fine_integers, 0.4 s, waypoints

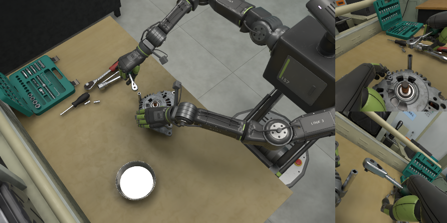R 513 -497 865, 30 -1 -95, 94 -17 30, 0, tips 29 51 118, 20 40 62, 5 41 64, -10 37 58, -21 32 53. L 516 -312 853, -27 -39 -88, -83 56 1, 96, tips 15 23 117, 21 -114 120, 4 -114 121, -13 -114 118, -29 -110 98. Camera 855 181 1968, -30 -37 -88, -76 65 -1
51310,-49656,86531,22306,18839,3337,0,2880,5079,11802,2009,3975,6237,497,4056,6411,-1041,3705,5802,-2067,3192,5273,51625,-31236,85318,12692,-23697,3082,9600,1547,2347,11658,2103,-11358,11992,421,-11355,12100,-1274,-11388,11755,-2857,-11045,9801

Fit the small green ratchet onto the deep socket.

51301,-49666,86582,22315,18839,3343,0,2912,5161,11771,2017,3907,6266,573,4145,6364,-1110,3956,5557,-1947,3149,5311,51634,-31260,85293,12660,-23707,3118,9600,1457,2313,11662,2102,-10583,12376,422,-10591,12524,-1271,-10610,12179,-2763,-10191,10323
